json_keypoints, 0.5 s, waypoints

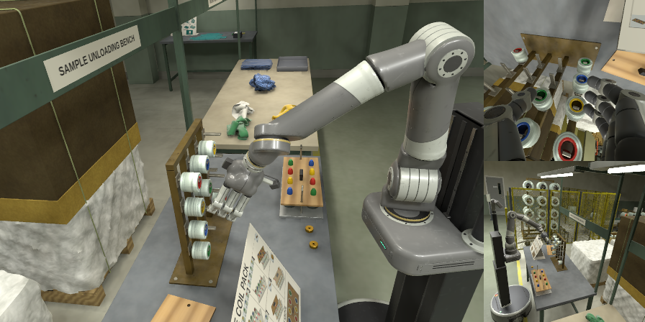R 596 -55 309, 45 -36 -82, 28 93 -25, 91, tips 0 -65 176, 30 50 178, 0 49 178, -30 51 178. Base. Camera 591 766 902, -5 -87 -50, -99 9 -5
{"arm": {"points": [541.9, -12.0, 407.4, 580.5, -106.2, 323.1, 611.1, -3.8, 295.1], "thumb": [0.0, -64.7, 176.2], "index": [30.3, 49.7, 177.9], "middle": [0.0, 49.2, 177.9], "ring": [-30.3, 50.7, 178.1]}, "base": [0.0, 0.0, 0.000]}

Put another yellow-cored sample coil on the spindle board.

{"arm": {"points": [568.2, 9.4, 406.3, 614.3, -71.9, 319.4, 634.2, 9.8, 297.0], "thumb": [0.0, -47.6, 176.2], "index": [30.3, 42.6, 177.9], "middle": [0.0, 42.4, 177.9], "ring": [-30.3, 42.6, 178.1]}, "base": [0.6, 0.0, 0.001]}
